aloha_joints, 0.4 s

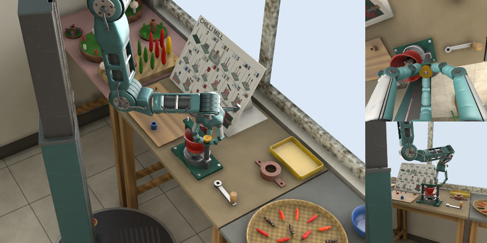R joints 22 -2 102 44 -100 99, 364 -27 163, -3 7 -100, -37 -93 -6, 27, tips 0 -22 152, 19 11 152, -19 11 153. Torso joints 826. Base. Camera 38 -1448 1590, 12 72 -68, 99 -17 0
[0.392, -0.038, 1.789, 0.769, -1.748, 1.724, 0.18, 0.000, -0.022, 0.152, 0.019, 0.011, 0.152, -0.019, 0.011, 0.153, 0.826, 0.000, 0.000, 0.000]

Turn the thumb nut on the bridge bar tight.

[0.295, -0.186, 1.951, 0.482, -1.251, 2.479, 0.07, 0.000, -0.018, 0.150, 0.014, 0.008, 0.150, -0.014, 0.008, 0.150, 0.826, 0.000, 0.000, 0.000]
